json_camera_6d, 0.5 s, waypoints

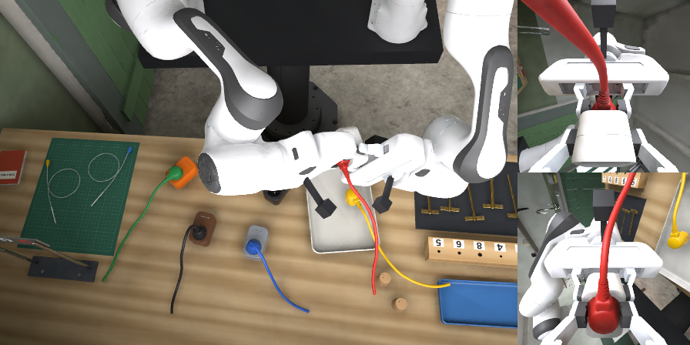R 160 -26 862, 87 -9 48, -42 34 84, 33. L 191 -35 881, -90 -20 -37, 42 -34 -84, 49. Camera 1083, -9 -39 -92
{"right": {"position": [0.160, -0.026, 0.862], "rotation": [0.240, 0.937, -0.254, -0.425, 0.337, 0.840], "gripper": 0.033}, "left": {"position": [0.191, -0.035, 0.881], "rotation": [-0.045, 0.919, -0.393, 0.425, -0.338, -0.840], "gripper": 0.049}}

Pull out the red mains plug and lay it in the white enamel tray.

{"right": {"position": [0.131, -0.022, 0.847], "rotation": [0.240, 0.937, -0.254, -0.422, 0.336, 0.842], "gripper": 0.000}, "left": {"position": [0.191, -0.035, 0.881], "rotation": [-0.045, 0.919, -0.392, 0.424, -0.338, -0.840], "gripper": 0.039}}
